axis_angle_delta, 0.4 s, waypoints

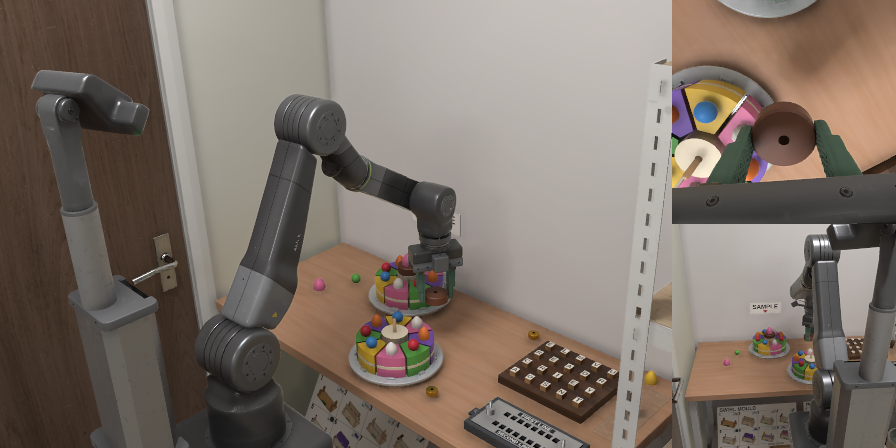R 570 -22 124, 0 0 -100, 87 -50 0, 54. Base. Camera -555 -1050 999, 58 70 -41, 75 -66 -7

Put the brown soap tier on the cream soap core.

position: -10.5 1.2 2.1; rotation: 0.09 0.99 0.14 0.3; gripper: 4.4
